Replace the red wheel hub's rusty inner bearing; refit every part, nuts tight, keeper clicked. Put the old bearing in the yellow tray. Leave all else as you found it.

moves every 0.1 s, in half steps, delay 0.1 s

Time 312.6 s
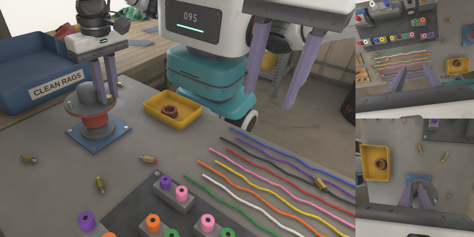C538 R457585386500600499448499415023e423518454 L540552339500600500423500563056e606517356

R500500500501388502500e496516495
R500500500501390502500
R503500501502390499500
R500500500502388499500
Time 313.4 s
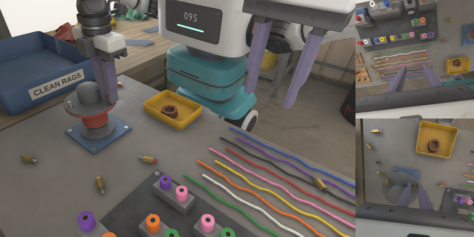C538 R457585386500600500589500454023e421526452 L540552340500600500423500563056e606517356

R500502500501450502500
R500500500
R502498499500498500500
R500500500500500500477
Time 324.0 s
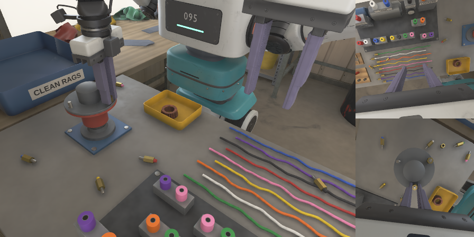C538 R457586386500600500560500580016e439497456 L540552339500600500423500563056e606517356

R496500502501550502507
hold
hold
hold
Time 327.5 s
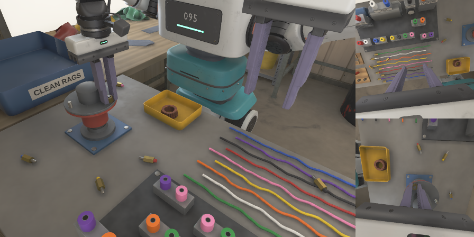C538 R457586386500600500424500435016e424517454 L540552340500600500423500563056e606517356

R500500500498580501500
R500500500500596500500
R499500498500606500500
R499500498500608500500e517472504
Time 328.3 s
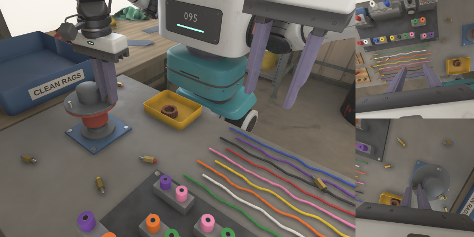C538 R457586386500600500423500564016e430507455 L540552340500600500423500563056e606517356

R496500500501608502500e524470505
R496500500501606502500
R496500502501590502500
R496500502501572502500
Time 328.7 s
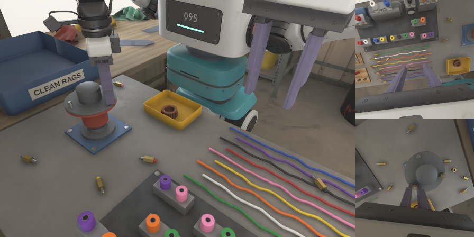C538 R458586386500600500498500600016e434502456 L540552339500600500423500563056e606517356

R496500502501558502500
R496500502501550502500
R496500502501546502500
R496500502501546502500
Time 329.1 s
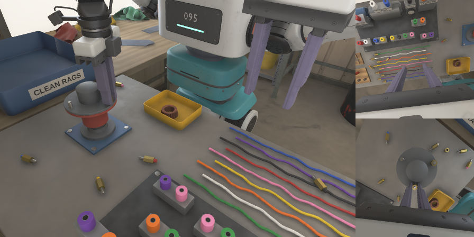C538 R457586386500600500532500595016e437499456 L540552339500600500423500563056e606517356

R497500503501548502500
R496500506501546502500
R497500508503530501500
R499502509503514501500
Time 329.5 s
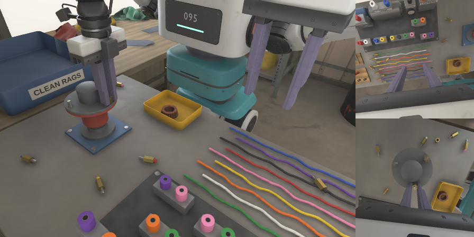C538 R457586385500600499559501581017e439497456 L540552339500600500423500563056e606517356

hold
hold
R501500502500500500500
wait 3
R500500500500500500500
hold
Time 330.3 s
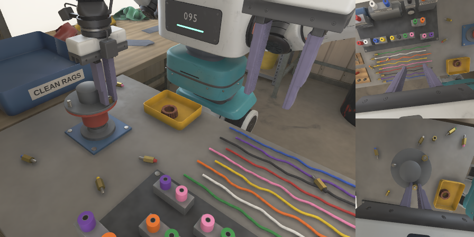C538 R457586385500600498561501579017e440497456 L540552339500600500423500563056e606517356

hold
hold
R501500502500502500510
R501500502500502500507
hold
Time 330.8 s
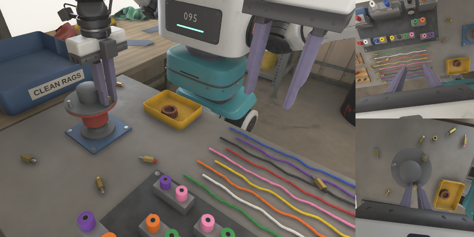C538 R457586385500600499561501580025e439497456 L540552339500600500423500563056e606517356

hold
hold
R499490503503502501500
R499476507
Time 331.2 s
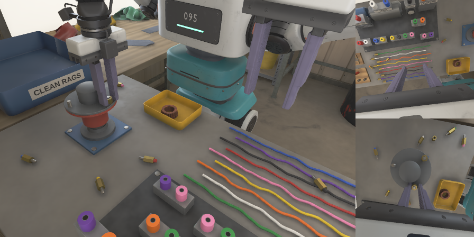C538 R457585386499600500562500579024e440497456 L540552339500600500423500563056e606517356

R499458507
R498440505500498500512
R491444510500482500500
R483466521500458500500
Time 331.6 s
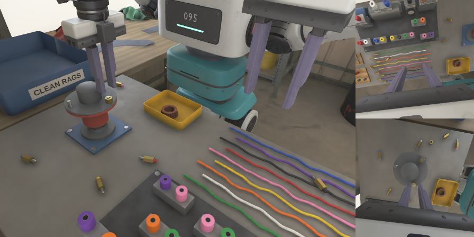C538 R456574388499600499553501585024e440494460 L540552339500600500423500563056e606517356

R473488533502436499500
R466502543502420499500
R463508546500412500500
R462508549500410500500
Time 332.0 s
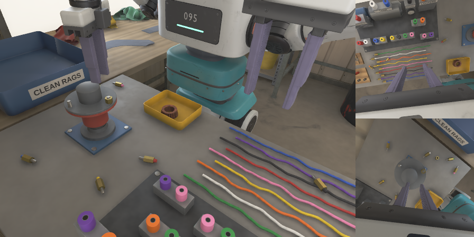C538 R450574396500600499504501600036e430498468 L540552339500600500423500563056e606517356

R462508549503410501500
R464510548500410500500e458526544
R464512548500410500500e461528547
R464510548500408500500e463532546
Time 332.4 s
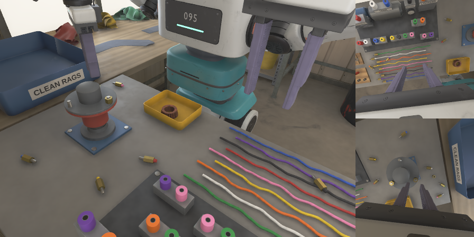C538 R442576407500600499440501580036e420504479 L540552339500600500423500563056e606517356

R461514547503408501500e463536546
R461522547503410501500e465538546
R462532549502410499500e468542547
R464542548500410500500e469548548
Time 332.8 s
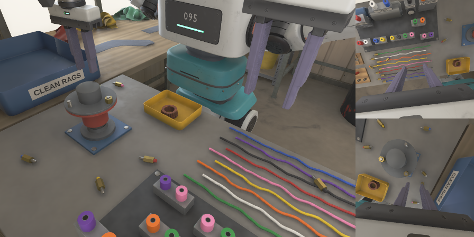C538 R434580417500600500403500524036e413513490 L540552339500600500423500563056e606517356

R465560546500414500500e471552545
R467580540502424499500e475552539
R476592530503444501500
R487592516501466502500
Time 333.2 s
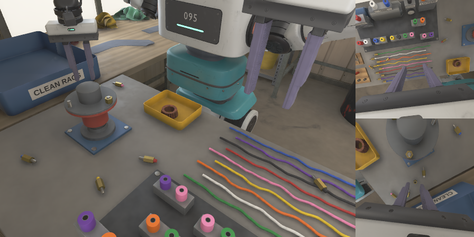C538 R427599427500600500406500467036e407524498 L540552340500600500423500563056e606517356

R494576507500484500500
R499552503
R500528500
R500510500498500501500
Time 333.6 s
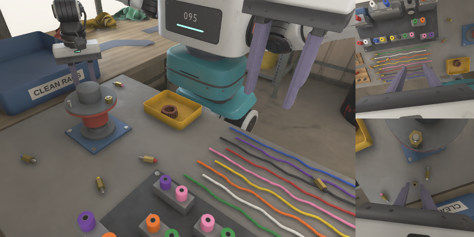C538 R427609427500600500407500463036e406529498 L540552339500600500423500563056e606517356

hold
R500498500500500500500
hold
hold
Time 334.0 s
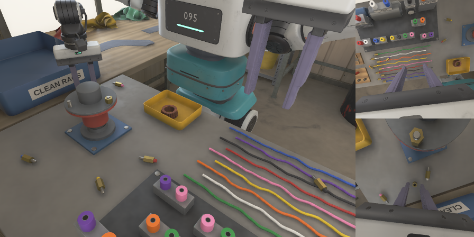C538 R427609427500600500407500462036e406529498 L540552339500600500423500563056e606517356

R500502500
R500512500
R500524500
R500528500
R500526500
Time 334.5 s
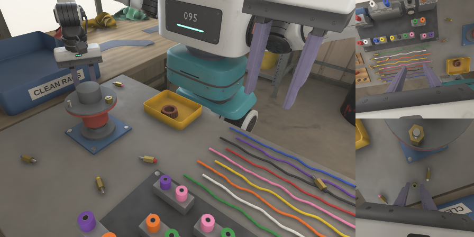C538 R427613427500600500407500462036e405531497 L540552339500600500423500563056e606517356

R500516500
hold
hold
R500500500499500498464
